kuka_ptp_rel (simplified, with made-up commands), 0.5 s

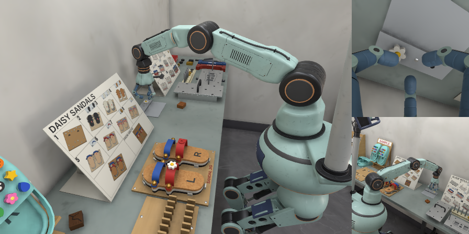R joints 21 58 45 4 67 -109, 612 -242 47, 0 0 -100, 5 100 0, 35, tips 0 -26 132, 22 13 132, -22 13 132. Torso joints 203. Base. Camera 201 724 587, 21 -81 -54, -97 -24 -1

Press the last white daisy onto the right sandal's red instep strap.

PTP_REL {A1 0.84, A2 6.45, A3 -10.27, A4 0.53, A5 3.87, A6 -3.15}
GRIP(34.9)
